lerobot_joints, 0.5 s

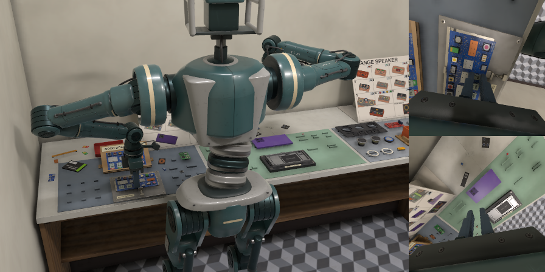R joints 80 72 -76 114 -91 95 -108, 401 -329 241, 1 1 -100, -49 -87 -1, 15. L joints 46 71 -97 136 43 -70 -15, 219 252 26, 0 0 -100, -100 0 0, 15. Torso joints 467. Base. Camera -1133 382 953, 84 -24 -48, -27 -96 1
{"right_j1.pos": 79.7, "right_j2.pos": 71.5, "right_j3.pos": -76.0, "right_j4.pos": 114.5, "right_j5.pos": -91.3, "right_j6.pos": 94.5, "right_j7.pos": -107.9, "right_grip.pos": 13, "left_j1.pos": 46.0, "left_j2.pos": 70.6, "left_j3.pos": -97.0, "left_j4.pos": 135.6, "left_j5.pos": 42.9, "left_j6.pos": -69.7, "left_j7.pos": -15.0, "left_grip.pos": 13, "t1.pos": 467.0, "forward.pos": 0.0, "left.pos": 0.0, "turn_left.pos": 0.0}

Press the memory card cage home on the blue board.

{"right_j1.pos": 79.7, "right_j2.pos": 71.5, "right_j3.pos": -76.0, "right_j4.pos": 114.5, "right_j5.pos": -91.3, "right_j6.pos": 94.5, "right_j7.pos": -107.9, "right_grip.pos": 13, "left_j1.pos": 46.1, "left_j2.pos": 70.6, "left_j3.pos": -96.9, "left_j4.pos": 135.8, "left_j5.pos": 43.0, "left_j6.pos": -69.8, "left_j7.pos": -15.0, "left_grip.pos": 10, "t1.pos": 467.0, "forward.pos": -0.2, "left.pos": -0.1, "turn_left.pos": 0.0}
